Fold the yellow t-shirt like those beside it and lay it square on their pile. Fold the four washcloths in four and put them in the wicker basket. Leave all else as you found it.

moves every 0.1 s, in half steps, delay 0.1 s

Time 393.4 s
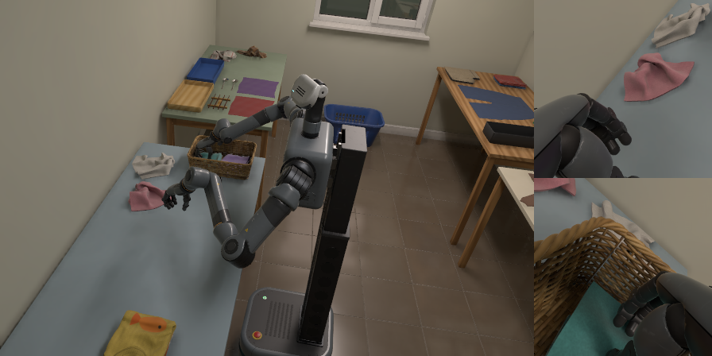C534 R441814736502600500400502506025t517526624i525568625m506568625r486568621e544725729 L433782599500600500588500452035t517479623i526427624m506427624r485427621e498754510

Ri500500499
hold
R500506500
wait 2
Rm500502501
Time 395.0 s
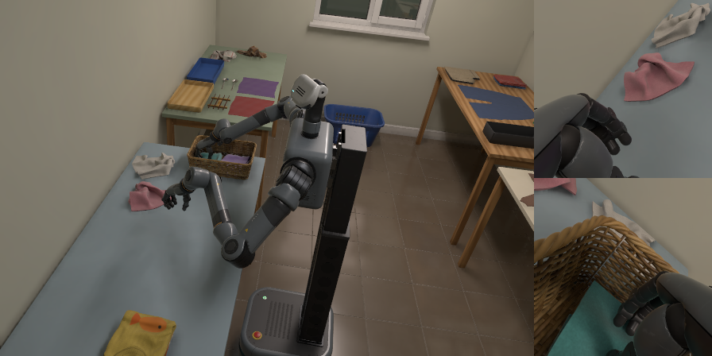C534 R441814736504600500400504506027t517526623i525569625m506569624r486568621e543724729 L433782599500600500588500453035t517479623i526427624m506427624r485427621e498754510

hold
Ri500499500m500501501
hold
Rm500500501r500500499
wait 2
Ri500499499
R506508500t500503501i499493500m500495500r500496501
R508508500i499494500m500494500
R511508500t500504500m500494500r500496500
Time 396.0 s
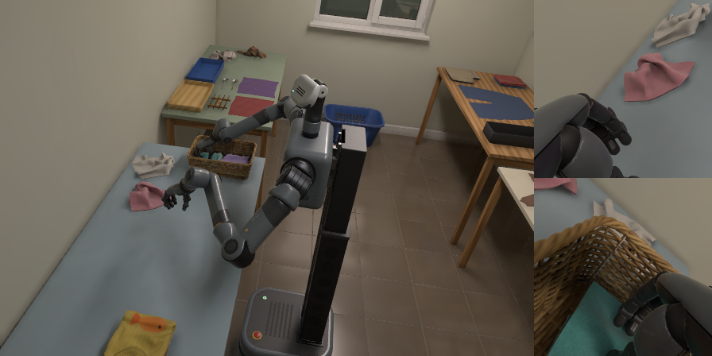C534 R441814736504600500400504506023t517527624i525566625m506566625r486567621e544724729 L433782599500600500588500453035t517479623i526427624m506427624r485427621e498754510

R511508500t500506500i499493500m500494500r501494500
R510508501t500506500m500494500
R510508501t500506499i499492499m500493499r500495500
R511510500t500508499i499491499m500493499r501494500
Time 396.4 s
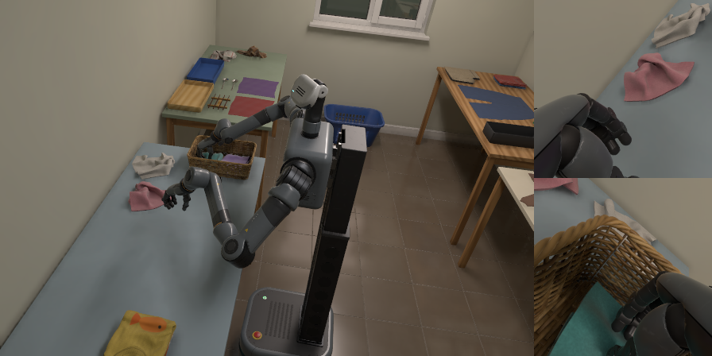C534 R443814736504600500400504506013t516531624i525560626m506561626r486560621e545723729 L433782599500600500588500453035t517479623i526427624m506427624r485427621e498754510

R511508500i499492499m500493499r500494500
R511508500t501507500i499492499m500493499r500495500
R511508500t501501500i500497499m500493499r501494500
R510508501t502509498i499492498m500496498r501493500
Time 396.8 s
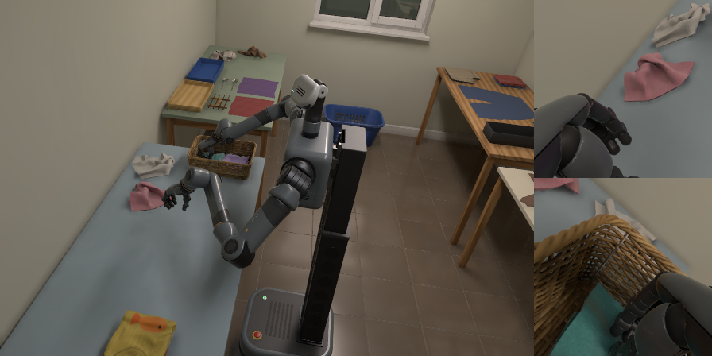C534 R444814736504600500400504506006t516533625i524555626m506556626r487554621e546723730 L433782599500600500588500453035t517479623i526427624m506427624r485427621e498754510

Rt503521493i499486495m500493496
Rt504532487i498480492m500491495
R504508501500500500500t505533485i498480491m500490495
Rt505531486
